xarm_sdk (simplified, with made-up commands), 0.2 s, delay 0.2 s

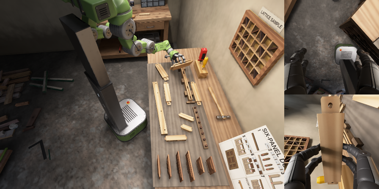R 502 -344 167, -21 -95 -22, -14 25 -96, 41, tips 18 -28 145, 18 29 146, -18 29 146, -18 -27 145. L 427 315 230, 0 0 -100, 0 -100 0, 126, tips 18 74 147, 18 -74 147, -18 -74 147, -18 74 147. Base. Camera -324 -901 989, 35 51 -78, 76 -64 -8
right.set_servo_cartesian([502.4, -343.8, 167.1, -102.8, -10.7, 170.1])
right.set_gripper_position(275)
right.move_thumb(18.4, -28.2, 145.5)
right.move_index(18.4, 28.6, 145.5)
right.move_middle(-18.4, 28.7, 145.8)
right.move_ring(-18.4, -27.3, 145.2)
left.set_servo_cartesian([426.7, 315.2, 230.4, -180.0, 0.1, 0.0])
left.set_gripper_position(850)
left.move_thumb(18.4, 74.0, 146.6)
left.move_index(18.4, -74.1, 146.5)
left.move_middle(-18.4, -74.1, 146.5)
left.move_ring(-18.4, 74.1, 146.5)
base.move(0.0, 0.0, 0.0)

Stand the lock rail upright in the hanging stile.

right.set_servo_cartesian([517.6, -344.4, 183.4, -96.6, -34.9, 187.4])
right.set_gripper_position(177)
right.move_thumb(18.4, -2.4, 136.4)
right.move_index(18.4, -9.0, 129.1)
right.move_middle(-18.4, -8.8, 129.2)
right.move_ring(-18.4, 8.2, 130.4)
left.set_servo_cartesian([426.2, 315.1, 230.5, -179.9, 0.0, 0.0])
base.move(-0.1, 0.0, 0.0)
